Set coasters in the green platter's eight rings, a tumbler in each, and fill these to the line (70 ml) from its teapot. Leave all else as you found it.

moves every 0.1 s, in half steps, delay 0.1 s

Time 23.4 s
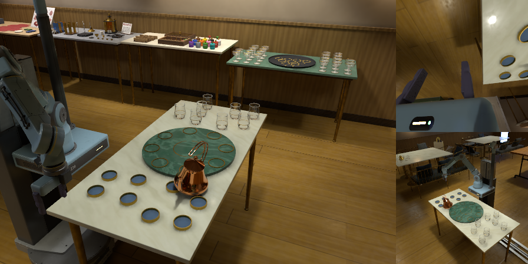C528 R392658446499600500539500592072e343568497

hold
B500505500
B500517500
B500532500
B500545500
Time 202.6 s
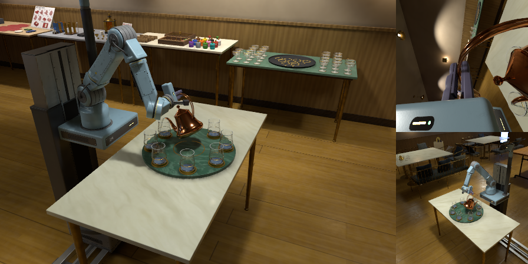C528 R480635610554496584530594485007e420566591

R500496500
R500496500498500496500
hold
hold
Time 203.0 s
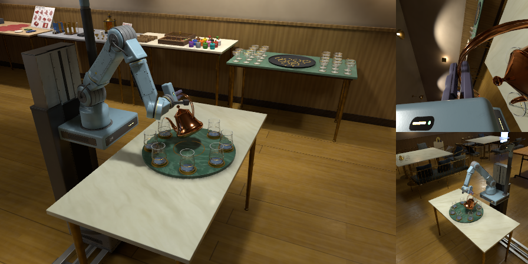C528 R480635610554496584531594484007e420566591

hold
hold
R500496500492502483500
R500496500486502471500
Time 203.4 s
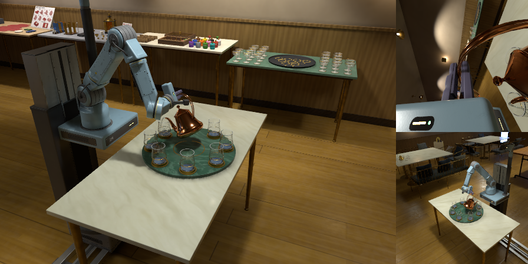C528 R480635610554496584532593484008e420566591

R498496500486500471500
R496494502487500475500
R496494502488500481500
R496494502490500487500
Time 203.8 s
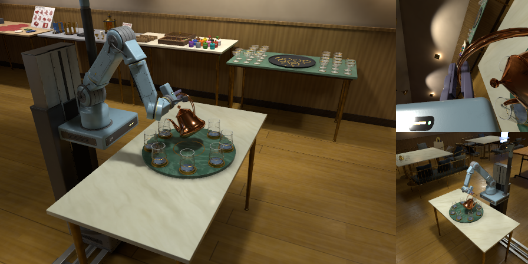C528 R479635610554494584548584475010e419567589

R496494502495500491500
R496494502497500492500
hold
R500496500497500494500
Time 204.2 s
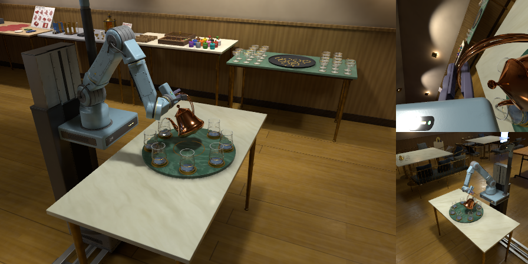C528 R479635611554494584551582473011e418566588

hold
hold
hold
hold
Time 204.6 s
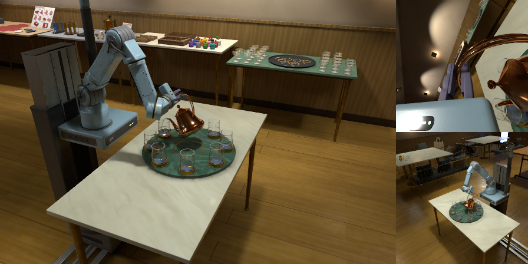C528 R479635611554494584552581473011e418566588

hold
hold
R496492502
R493490505498498496500
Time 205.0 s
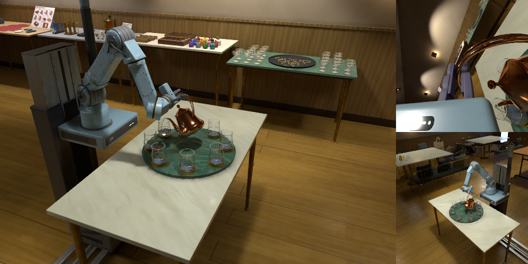C528 R479635611554494584552581473011e419566588

R493492505
hold
hold
hold
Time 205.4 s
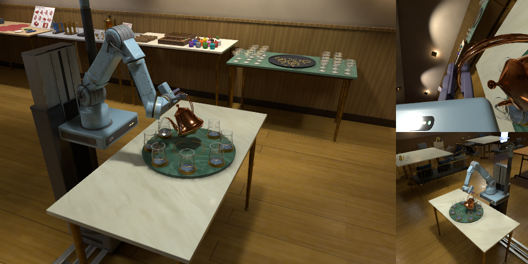C528 R478634611553494585552581473011e418566589

hold
hold
hold
hold
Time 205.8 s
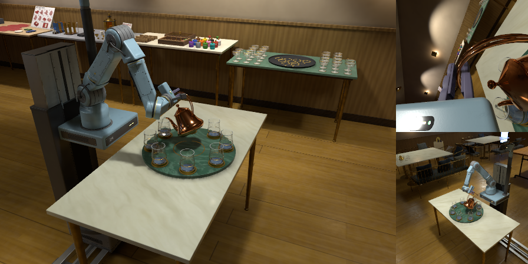C528 R478634611553494585552581473011e418566589

hold
R498494500
hold
hold
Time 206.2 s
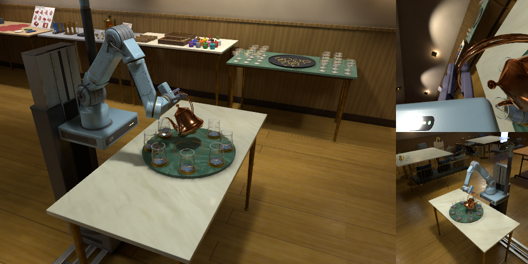C528 R478634611553494585552581473011e418565589

hold
hold
hold
hold
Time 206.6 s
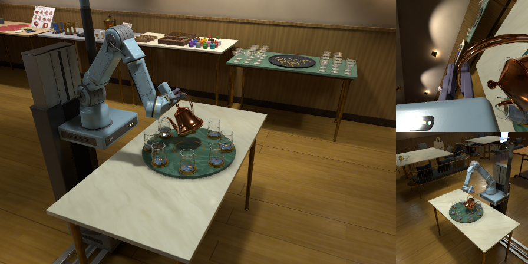C528 R478634611553494585552581473011e418565589

hold
hold
hold
hold
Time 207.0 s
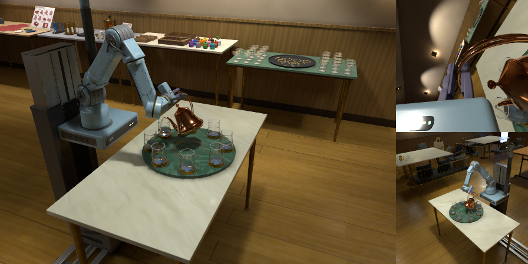C528 R478634611553494585552581473011e418565589

hold
R500498500500500498500
R509502495507500509500
R517506490515500520500
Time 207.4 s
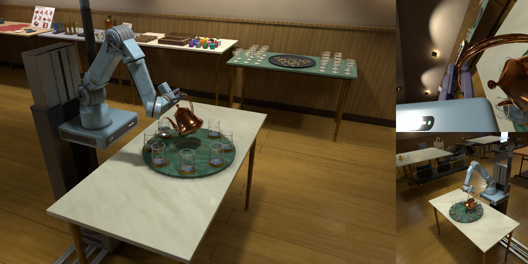C528 R478634611553494584551582474011e418566589

R515504490517500526500
R507500493520500528500
R507500495520502528500
R511502493517502526500
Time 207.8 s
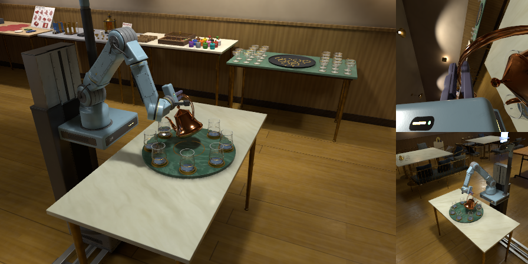C528 R481636609554493584531594487008e421568589

R515504492515500520500
R515506490510500515500
R509504495505500507500
R502498498502500502500
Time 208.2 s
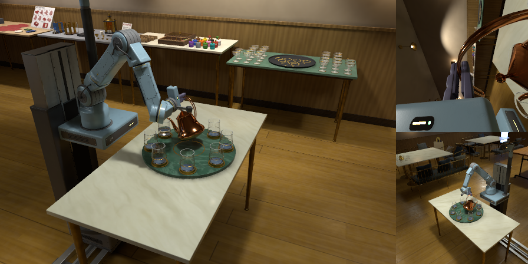C528 R484638607556494583516599497006e424570590

hold
hold
hold
hold
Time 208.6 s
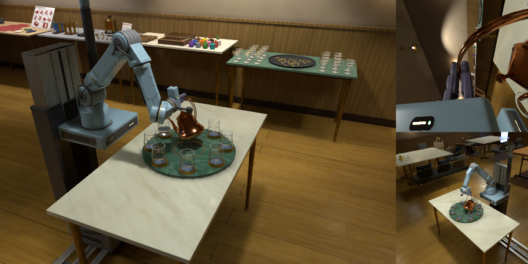C528 R484638607556494583515599498006e424570590

hold
hold
hold
hold
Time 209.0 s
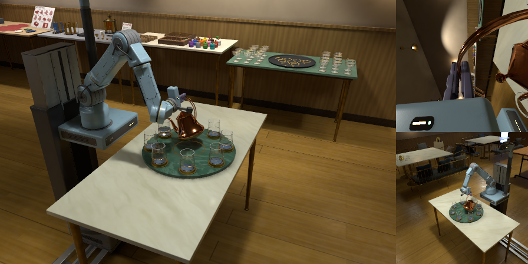C528 R484638607556494583515599498006e424570589

hold
hold
hold
hold
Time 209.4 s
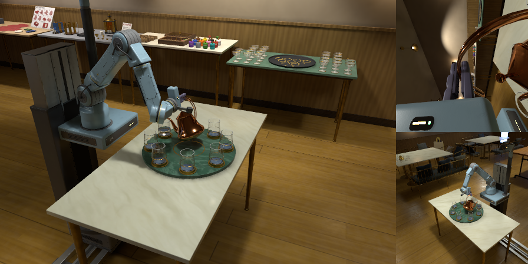C528 R484638607556494583515599498006e424570589

hold
hold
R497486490500498498500
R491480479500496500500
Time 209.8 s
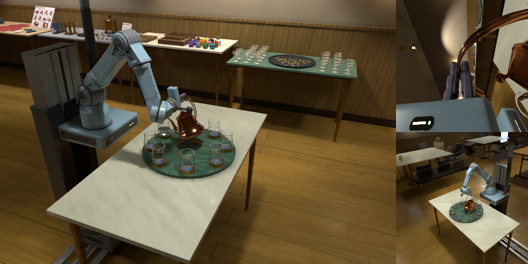C528 R484637606555493583515599498006e424570589

R485486462498494498500
R479496444498490498500
R479502426500486498500
R478502420500484500500
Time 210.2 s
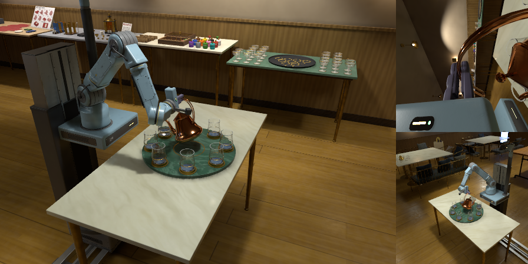C528 R480636595549494587514599499006e421572581

R475502427498486500500
R470502439498488498500
R473500457500490498500
R478498472500494496500
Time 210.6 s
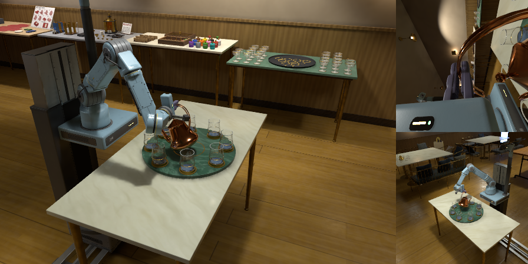C528 R475638582541495591513599500006e418576573

R477488493494496487500
R472482505491498475500
R471480514488500469500
R473482513486500467500
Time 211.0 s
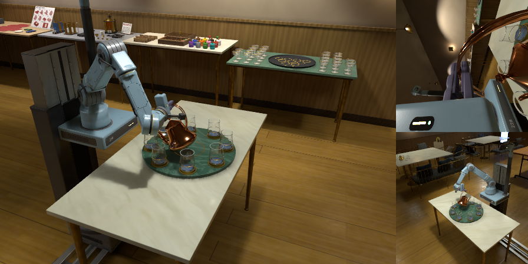C528 R469636581539495592524597496006e413576570

R481486508486500465500
R490492503486500465500
R496496502488500471500
R496494502491500479500
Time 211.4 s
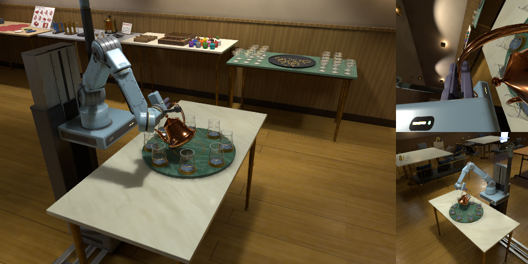C528 R466634582538495593545588486009e408573569

R498496502494500485500
R498496500495500489500
R498496500497500490500
R496494500497500492500
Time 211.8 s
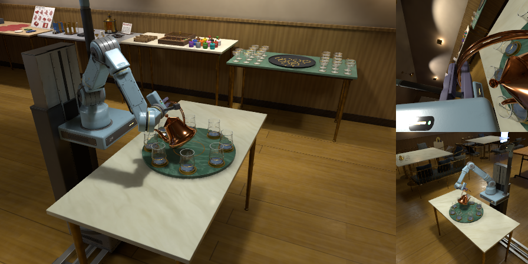C528 R466634583537496593552584483010e407573568

hold
hold
hold
hold
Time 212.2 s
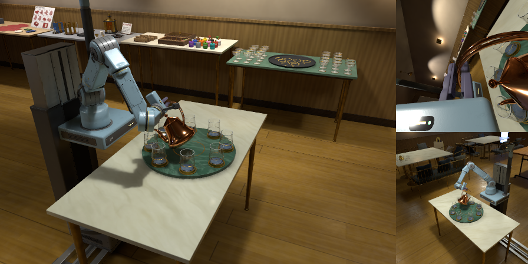C528 R465634583537496593553583483010e407573568

hold
hold
hold
R498496502499500494500
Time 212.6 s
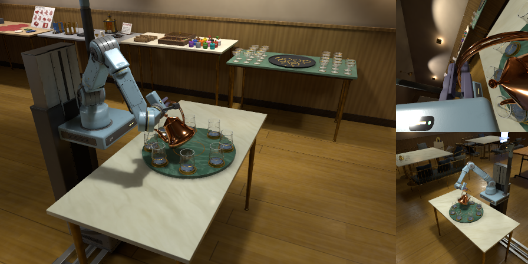C528 R465634583537496593553583483010e407573568

R498494502501500494500
hold
hold
hold
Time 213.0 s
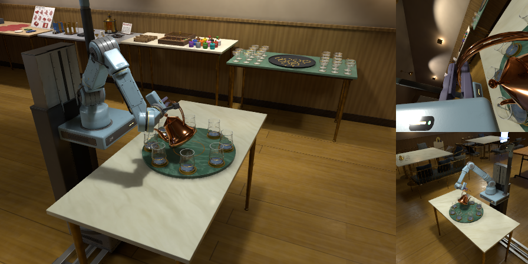C528 R465634583537494593554583484010e406573568

hold
hold
hold
R498496500
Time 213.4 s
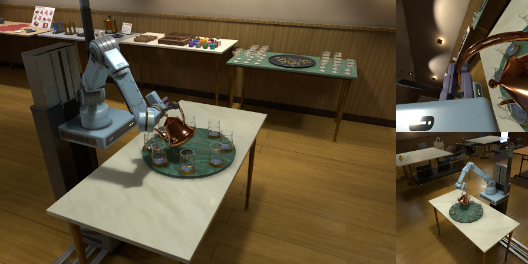C528 R465634583537494593554583484010e406573568

hold
hold
hold
hold
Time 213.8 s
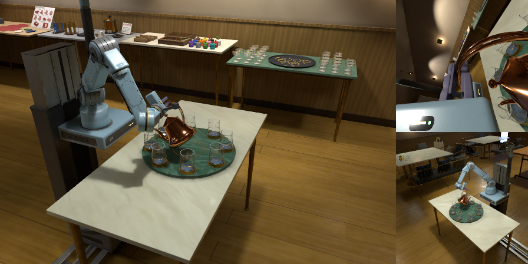C528 R465634583537494593554583484010e406573568

hold
hold
hold
hold
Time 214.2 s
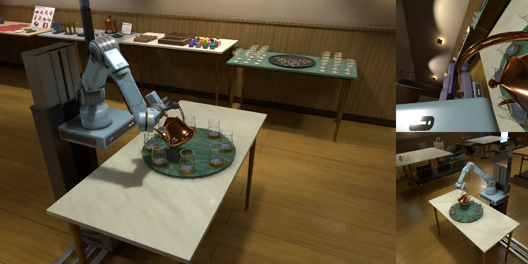C528 R465634583537494593554583484010e406573568

hold
R498496502
hold
R500496500500500496500
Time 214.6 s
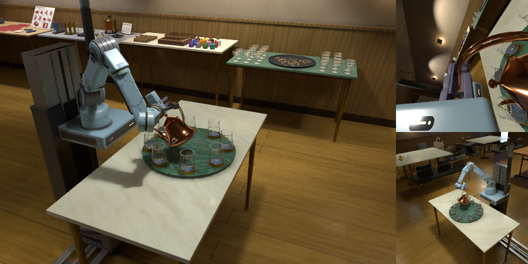C528 R465634583537494593554583484010e406573568

R500496500
hold
hold
hold
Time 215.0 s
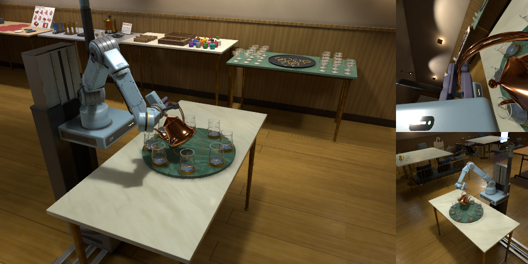C528 R465634583537494593554583484010e406573568

R498496500
hold
hold
R498496502
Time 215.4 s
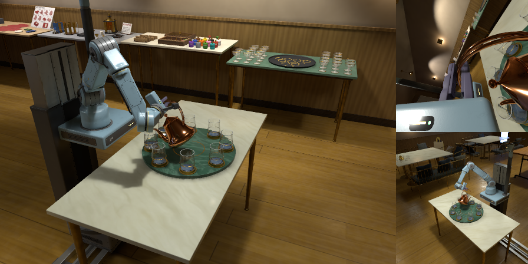C528 R465634583537494593554583484010e406573568

R498494502499500494500
hold
hold
R498496500498500496500
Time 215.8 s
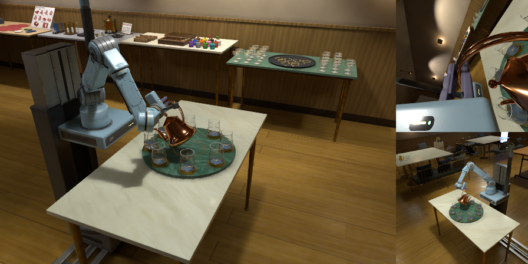C528 R465633583537493593555582484010e406573568

R500498500498500498500
R512504497505500509500
R521508491511500523500
R517506492514500529500
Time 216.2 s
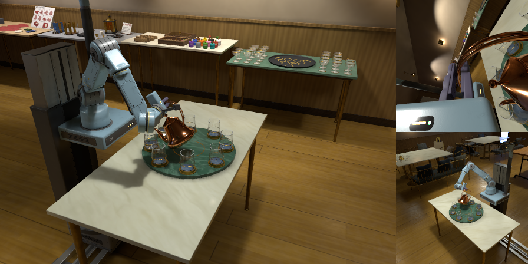C528 R466634583537494592549586486010e407573568

R510498497514500529500
R512500497514500529500
R517504494512500529500
R515506494509500521500
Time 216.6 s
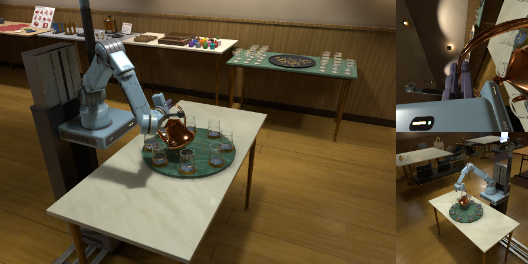C528 R469636581539493592527596496007e411575569

R510502497505500509500
R504498498502500502500
hold
R500496500
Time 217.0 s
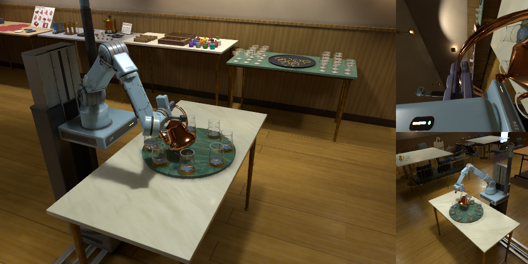C528 R471637580539493592518598500006e414577569

R500496500500502498500
hold
R498496502
hold
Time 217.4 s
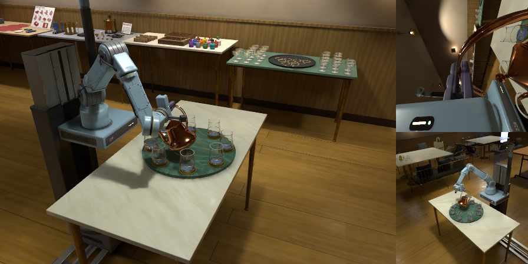C528 R472637580540493591518598500006e414577569

hold
hold
hold
hold
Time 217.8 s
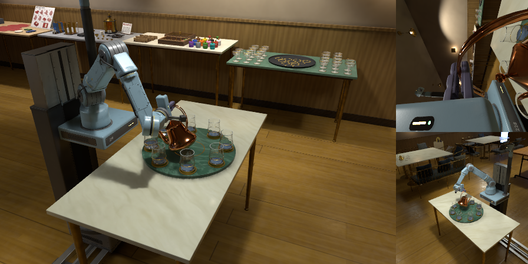C528 R471637580540493591518598500006e414577569

hold
hold
hold
hold
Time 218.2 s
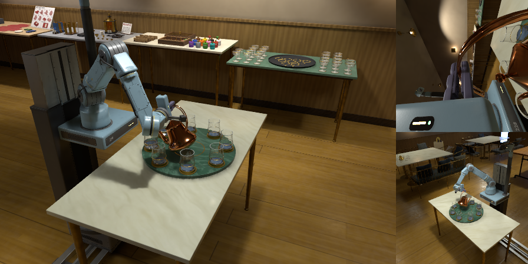C528 R471637580540493591518598500006e414577569

hold
hold
hold
hold
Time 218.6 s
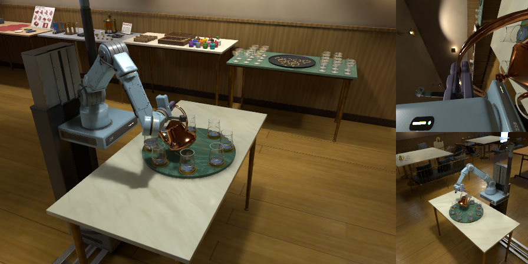C528 R471637580540493591518598500006e414577569

hold
hold
hold
hold
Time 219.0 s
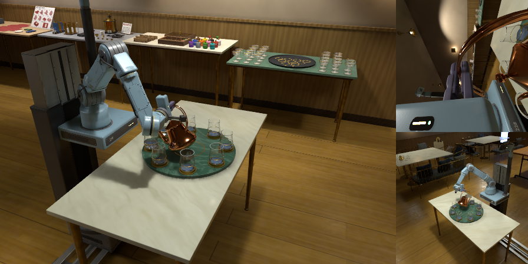C528 R471637580540493591518598500006e414577569

hold
hold
hold
hold
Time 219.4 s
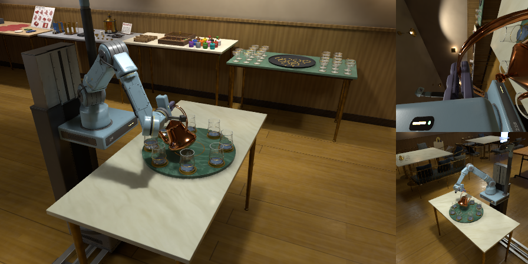C528 R471637580540493591518598500006e414577569

hold
hold
R487490506493496489500
R475484511485494478500
